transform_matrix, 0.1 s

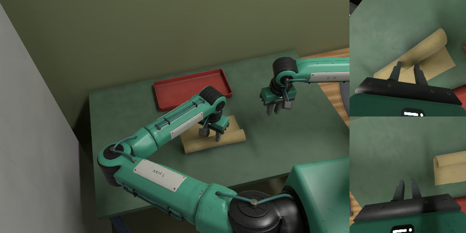R 552 -4 103, -1 1 -100, -5 100 1, 19. L 524 229 45, -3 -4 -100, 67 74 -5, 36. Base. Camera -129 402 1050, 61 -3 -79, -14 -99 -7
right matrix: -0.999 -0.051 -0.006 0.552 -0.051 0.999 0.007 -0.004 0.006 0.008 -1.000 0.103; gripper: 0.019
left matrix: -0.742 0.670 -0.026 0.524 0.671 0.741 -0.039 0.229 -0.007 -0.047 -0.999 0.045; gripper: 0.036
base: 0.000 0.000 0.000

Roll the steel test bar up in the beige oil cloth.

right matrix: -0.999 -0.051 -0.006 0.553 -0.051 0.999 0.008 -0.004 0.006 0.008 -1.000 0.103
left matrix: -0.742 0.670 -0.027 0.549 0.670 0.741 -0.038 0.230 -0.005 -0.046 -0.999 0.039; gripper: 0.034
